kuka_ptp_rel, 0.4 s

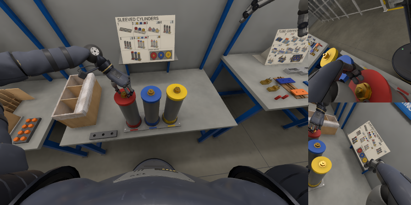R joints 129 66 -95 84 -62 88 160, 502 -360 1367, -1 0 -100, 71 70 -1, 96, tips 15 -32 111, 21 124 112, 4 125 112, -12 126 109, -30 121 88. L joints 100 47 -109 94 132 -66 -78, 483 164 1071, 0 1 -100, 35 93 1, 42, tips 15 -18 124, 24 -75 125, 6 -75 125, -10 -41 63, -21 -39 58. Torso joints 800. Base. Head 0 55. Camera 122 0 1501, 57 0 -82, 0 -100 0

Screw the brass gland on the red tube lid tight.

R: PTP_REL {A1 -0.24, A2 0.18, A3 -0.09, A4 0.10, A5 -0.03, A6 -0.24, A7 -0.18}
L: PTP_REL {A1 11.16, A2 6.20, A3 -13.62, A4 15.72, A5 -18.68, A6 26.36, A7 46.73}
L: GRIP(42.3)
L: SET_ring({ring_x 0.0, ring_y 0.0, ring_z 1.5})
SET_torso({t1 2.0})
